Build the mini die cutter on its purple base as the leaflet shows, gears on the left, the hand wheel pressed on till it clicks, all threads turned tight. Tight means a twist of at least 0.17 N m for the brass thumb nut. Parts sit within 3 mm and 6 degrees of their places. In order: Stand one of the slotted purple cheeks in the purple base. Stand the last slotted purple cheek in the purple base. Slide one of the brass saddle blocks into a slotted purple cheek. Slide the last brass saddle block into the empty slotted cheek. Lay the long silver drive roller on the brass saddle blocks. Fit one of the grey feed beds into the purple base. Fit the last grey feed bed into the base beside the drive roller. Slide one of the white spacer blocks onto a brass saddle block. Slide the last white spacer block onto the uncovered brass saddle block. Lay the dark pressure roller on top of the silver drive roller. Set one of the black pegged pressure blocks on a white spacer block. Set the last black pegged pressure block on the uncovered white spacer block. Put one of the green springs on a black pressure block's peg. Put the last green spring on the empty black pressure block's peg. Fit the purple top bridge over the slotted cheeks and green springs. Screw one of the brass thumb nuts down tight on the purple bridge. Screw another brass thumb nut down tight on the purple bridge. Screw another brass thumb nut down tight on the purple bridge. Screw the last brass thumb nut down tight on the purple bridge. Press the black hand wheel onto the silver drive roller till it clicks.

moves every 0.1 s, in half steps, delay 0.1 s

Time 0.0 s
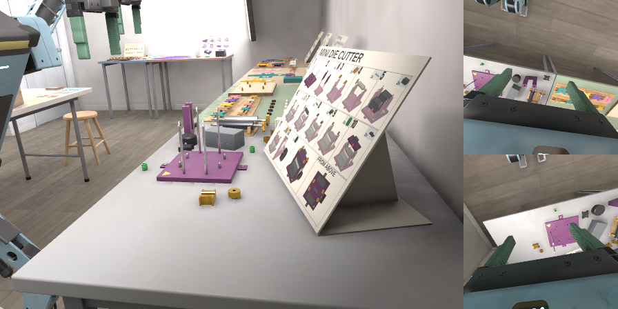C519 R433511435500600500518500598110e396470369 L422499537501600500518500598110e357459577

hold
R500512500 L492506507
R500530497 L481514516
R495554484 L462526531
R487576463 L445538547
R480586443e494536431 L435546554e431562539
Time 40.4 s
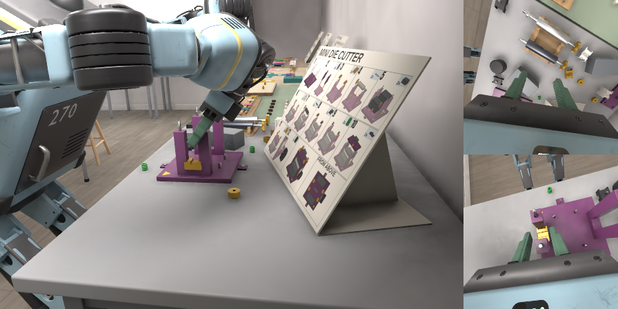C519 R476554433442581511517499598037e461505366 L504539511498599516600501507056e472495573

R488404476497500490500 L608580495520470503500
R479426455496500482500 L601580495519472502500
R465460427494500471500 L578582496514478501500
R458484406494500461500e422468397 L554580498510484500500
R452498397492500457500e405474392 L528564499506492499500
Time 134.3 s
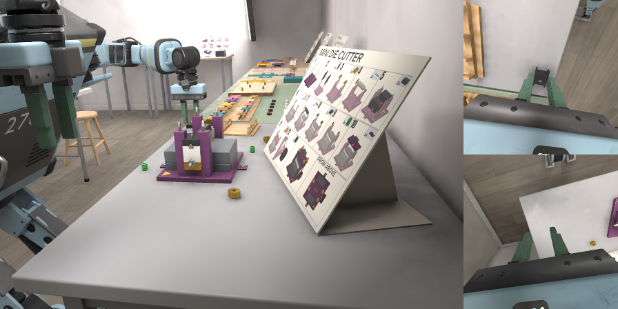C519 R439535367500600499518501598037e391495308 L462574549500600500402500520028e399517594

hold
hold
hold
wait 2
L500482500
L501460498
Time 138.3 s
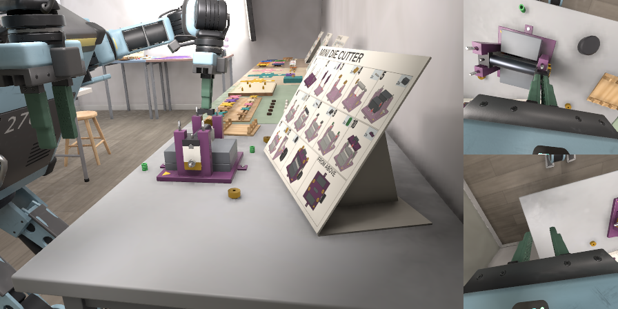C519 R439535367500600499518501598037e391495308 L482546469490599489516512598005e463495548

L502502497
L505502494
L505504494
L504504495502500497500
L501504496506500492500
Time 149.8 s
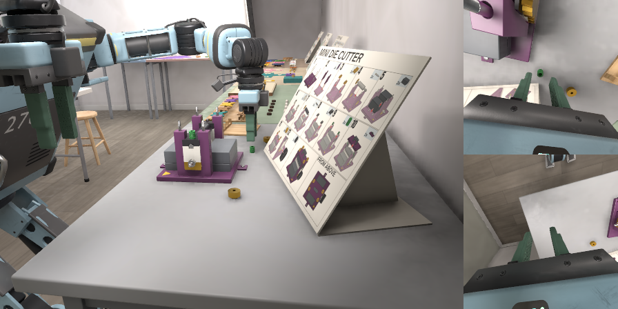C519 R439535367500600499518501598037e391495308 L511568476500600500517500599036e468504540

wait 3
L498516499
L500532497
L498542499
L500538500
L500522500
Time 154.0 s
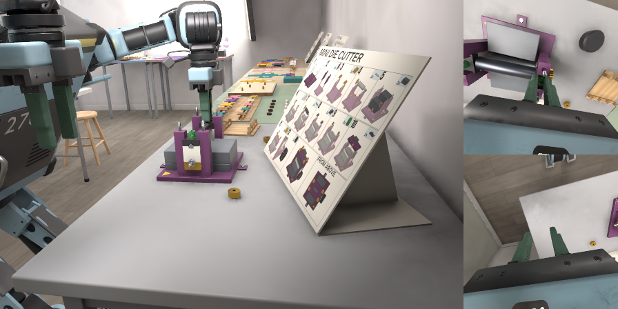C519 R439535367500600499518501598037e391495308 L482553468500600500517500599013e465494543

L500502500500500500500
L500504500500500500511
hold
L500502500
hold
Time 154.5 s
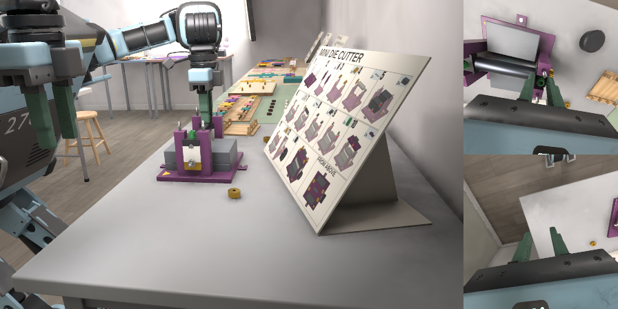C519 R439535367500600499518501598037e391495308 L482553468500600500517500599024e465495543

L500496500
L500484500
L502466501
L506442505500504500500
L515424514500512500504
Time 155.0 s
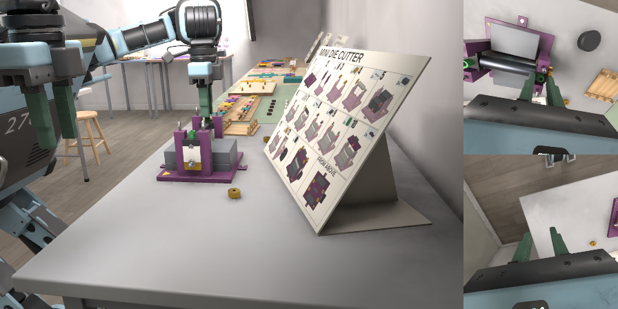C519 R439535367500600499518501598037e391495308 L483548468500600500517500599024e465493543

L536440532500528500500
L560464550501546498504
L580486567500560500500e490510527
L590496577500568500504e490512527
L592502581500572500500e493518522
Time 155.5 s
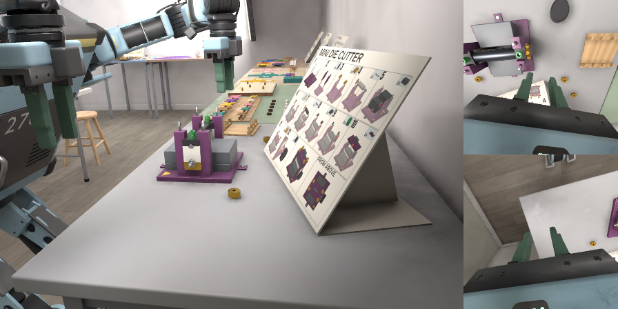C519 R439535367500600499518501598037e391495308 L497536481500600500552500585036e462491548

L592508578501572498504e500518510
L593528579501572498500e505524504
L593552579501572498500e507532500
L582572568501564498500e511540496
L567582554501552498500e510538493
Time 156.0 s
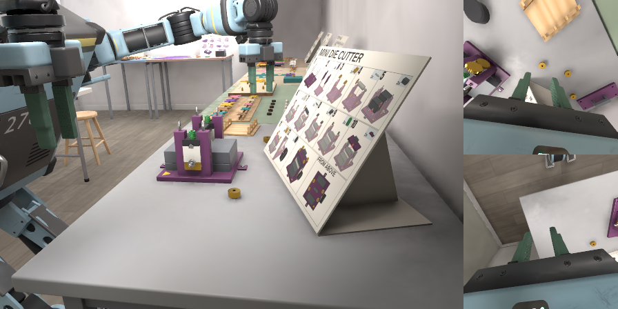C519 R439535367500600499518501598037e391495308 L521544502500600499594500535040e462497551

L541572533501532498500
L519550514501516498500
L506526502
L502510501
L500502500
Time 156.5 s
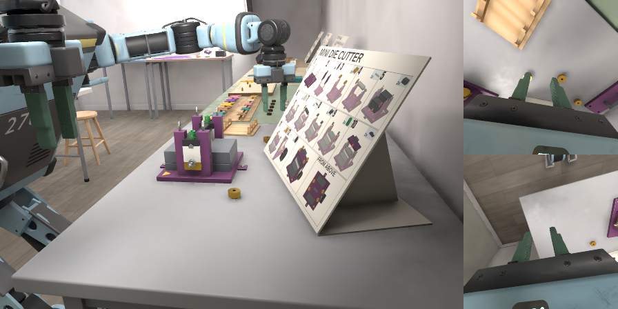C519 R439535367500600499518501598037e391495308 L529557508500600500599500515040e464504549

hold
B501500500
B506503500
B517507500
B529512500
B541516500
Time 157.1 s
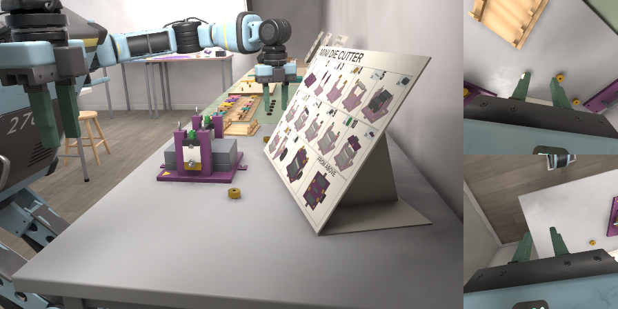C519 R441535367500600499518501598037e394495309 L531557509501600500599499515040e467504550

B550520500
B556523500
B558523499
B557523499
B553522500
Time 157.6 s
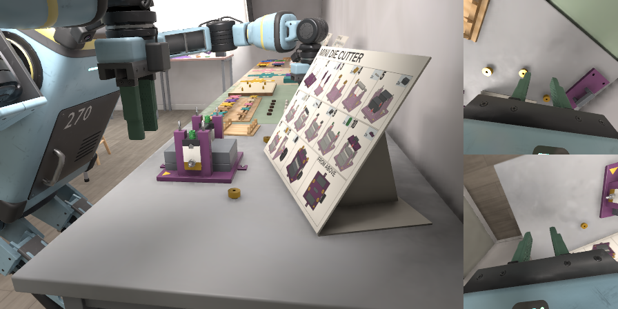C519 R470535373500600499518501598037e422495315 L560557515501600500599499515040e495505556

B548519500
B539515500
B527511500
B514506500
hold
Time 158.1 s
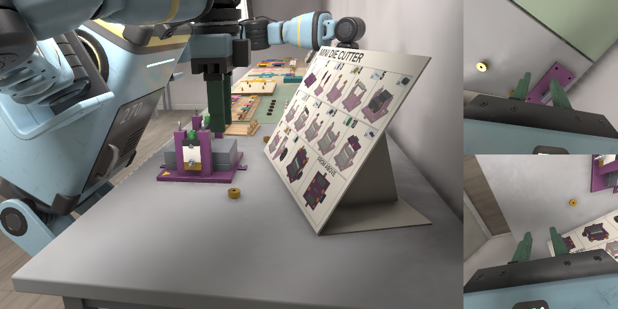C519 R495535378499600499518501598037e447495320 L585558520500600500599500515040e520505561

hold
hold
hold
hold
hold
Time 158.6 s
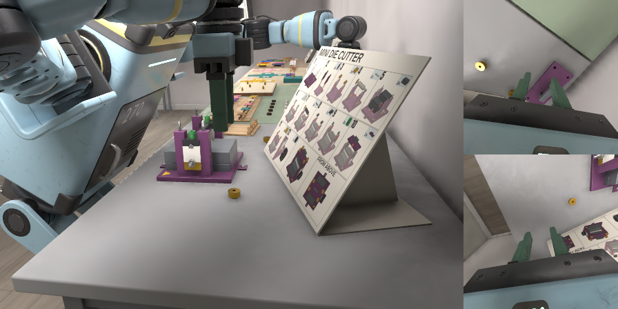C519 R495535379500600499518501598037e447495320 L585557520501600500599499515040e520505561

hold
L509500484500510500500
L522500467500524500500
L539502441500542500500
L546504427500552500500
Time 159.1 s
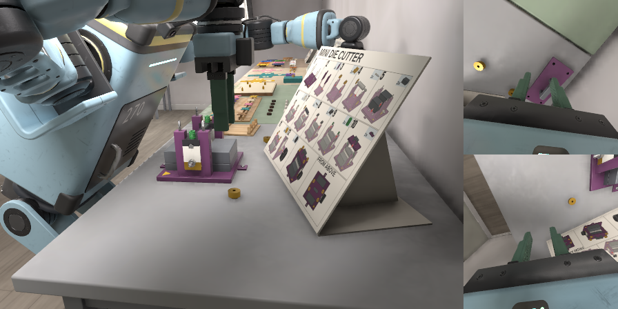C519 R495535379500600499518501598037e448495321 L588557517501600500600499507040e523505558

L540516435500544500500
L528522456500532500500
L513516482501516498500
L505506494
hold
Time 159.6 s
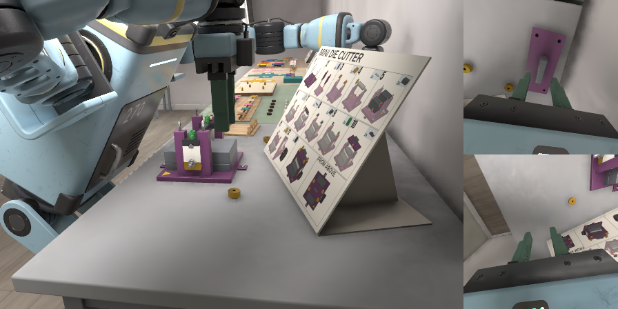C519 R496535379500600499518501598037e448495321 L597561504500600500596500474040e529507540

hold
hold
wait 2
L499512504
L500524507497498500500
L500536507
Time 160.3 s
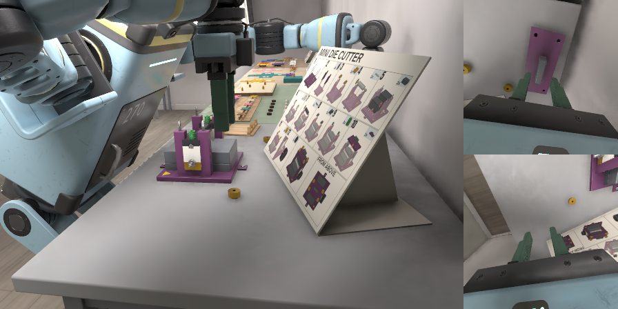C519 R495535379500600499518501598037e448495321 L597562504501600500596499474040e529508540

L500540503500500500500
L500540500
L501530498e498508499
L500518500
L500504500
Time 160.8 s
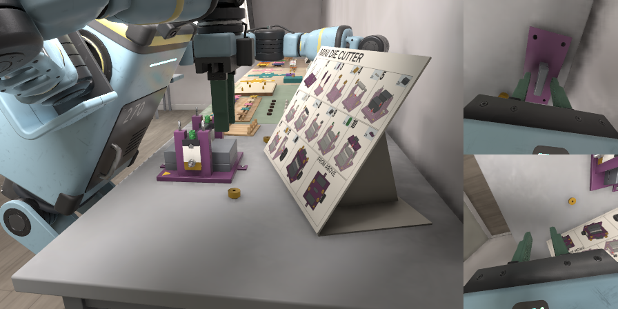C519 R496535379500600499518501598037e448495321 L597571505500600500597499474040e528512541

hold
L500500500500500500467
L500500500
hold
hold
hold
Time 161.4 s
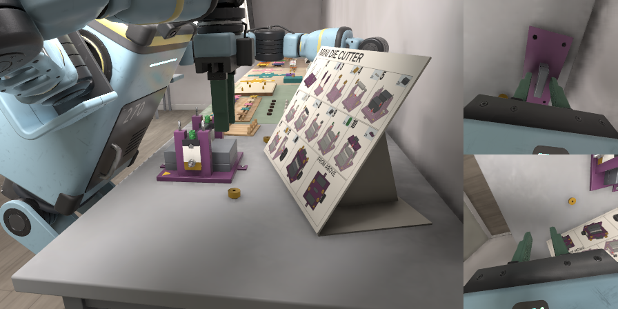C519 R496535379500600499518501598037e448495321 L597572505501600500597499474029e528512541

hold
hold
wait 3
L500482500
L500462500
L494426501
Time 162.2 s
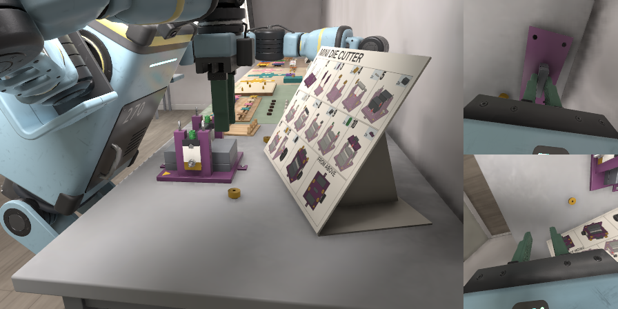C519 R496535379499600499518501598037e448495321 L597570505501600500597499474016e528512541

L482396501
L458380506e485436544
L432380512500498500500
L411384519
L401388519499498502500
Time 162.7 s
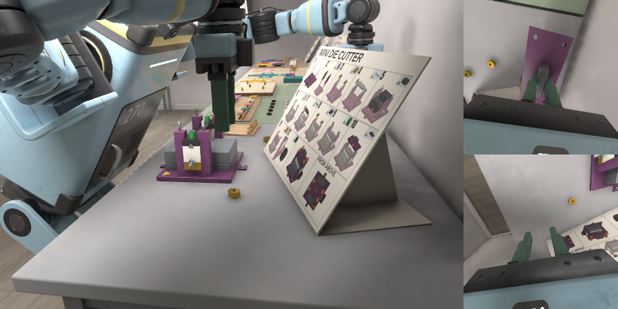C519 R496535379499600499518501598037e448496321 L586543506501600500597499475016e525499550

L396394520499498502500e458456566
L392400517e456456559
L383416510502498501500e454462555
L374436499502496501500
L375462467
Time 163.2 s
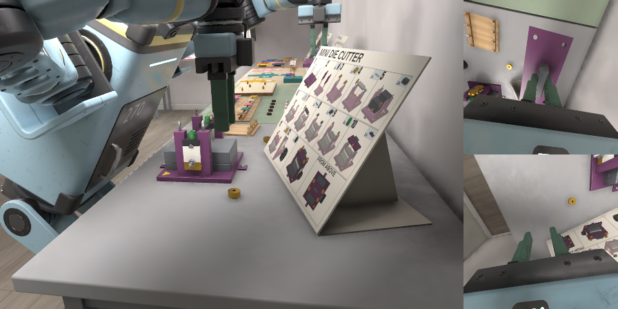C519 R496535379499600499518501598037e448495321 L557518510501600500597499477016e514488567

L386484435499496502500
L408498406e515474464
L431498392500498503500e526464435
L443498383499498502500e531464418
L448500382499498502500e531468408
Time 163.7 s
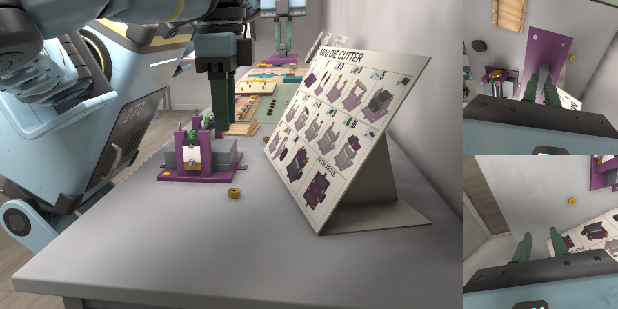C519 R496535379499600499518501598037e448495321 L532515489500600500598500480016e514481563

L448500379499498502500e528470399
L451502381500496500500e520472395
L449520380e518482392
L451540384497498500500e516496395
L459558405497498500500e513508412
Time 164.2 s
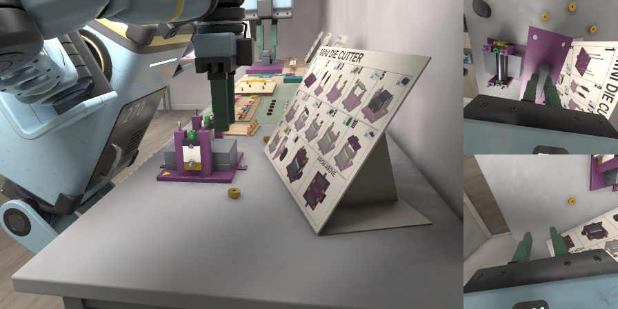C519 R496535379500600499518501598037e448495321 L518518458501600500598499482016e520474536

L470566430e511518431
L483556460e510520460
L493544482e508516483
L498524496e505512496
Le503506500
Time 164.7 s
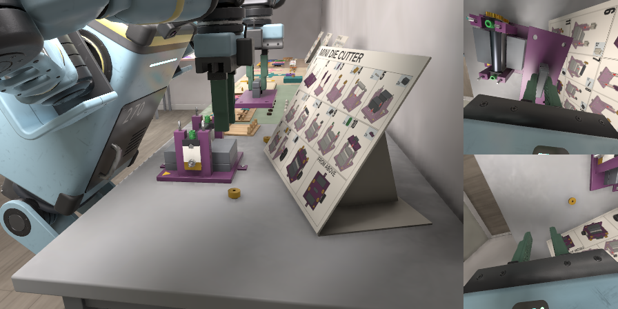C519 R496535379500600499518501598037e448495321 L513532445501600500599499483016e523478521

hold
hold
B499500500
B491500500
B476500500
B461500501
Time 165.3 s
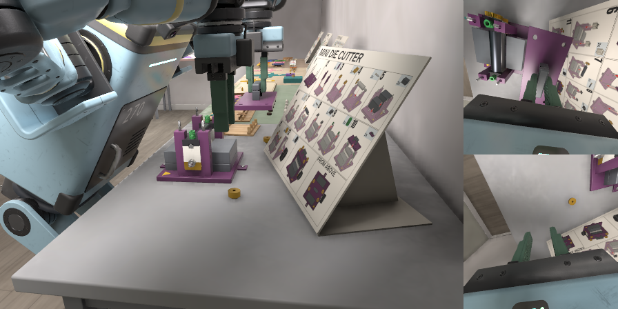C519 R495535379499600499518501598037e446495321 L513533445500600499599500483016e522479521

B450501501
B446501501
B449501500
B458501500
B472500500
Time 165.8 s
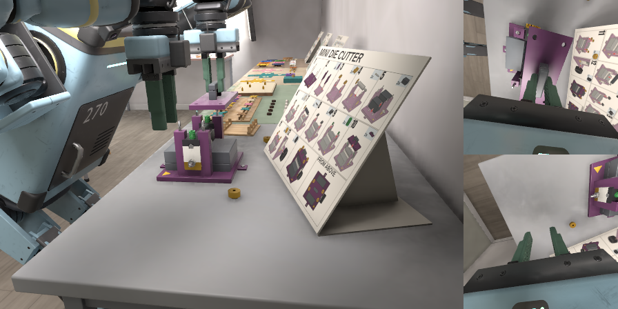C519 R470535384500600499518501598037e422495325 L487532450501600499599499483016e497478526

B488500500
hold
hold
hold
hold
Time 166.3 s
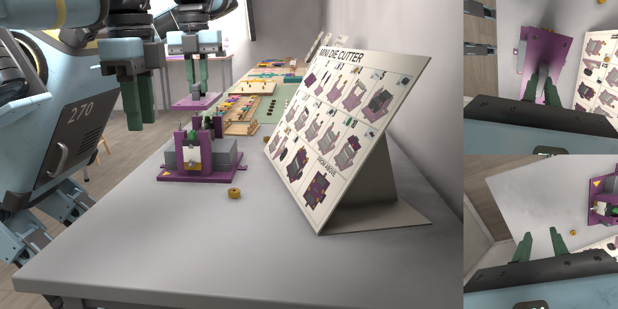C519 R463535385499600499518501598037e415495327 L481532451500600499599500483016e490479528

hold
hold
hold
L497506500
L493514500
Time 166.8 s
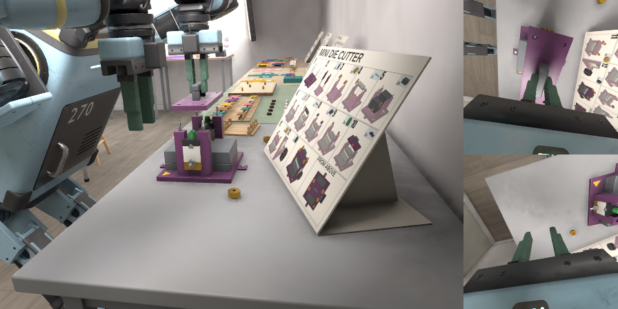C519 R463535385500600499518501598037e415495327 L480532451500600499599499483016e490479528

L494518498
L497514498500502500500
L498506499
hold
hold
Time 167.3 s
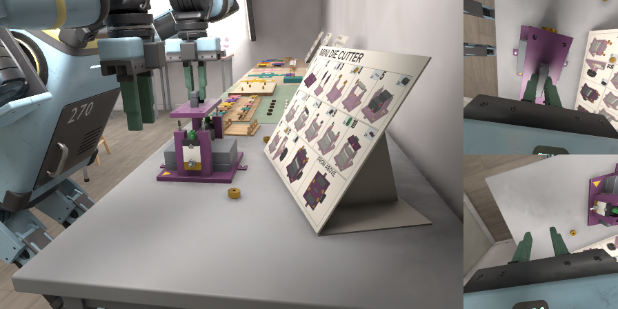C519 R463535385500600499518501598037e415495327 L479536451500600499598499482016e491480527

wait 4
L500508500
L500516500
L500518500502500501500
L500514500
L500512500
